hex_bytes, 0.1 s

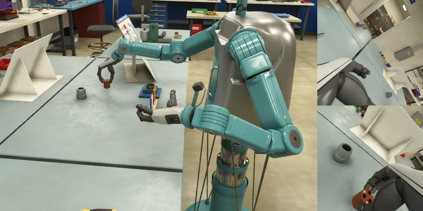R -274 554 1559, -1 100 0, -97 -1 25, 29, tips 15 23 124, 24 67 126, 6 68 125. L 1 370 864, -27 -5 96, 89 -38 23, 96, tips 15 12 123, 21 -106 124, 4 -106 125. Base. Camera 619, 1 41 91, 100 -2 0

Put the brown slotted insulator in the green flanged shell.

7EE77676B7FF7FE741DB780080D8008008008008027F3802800800800800800800000800800800800800800800800800800800800
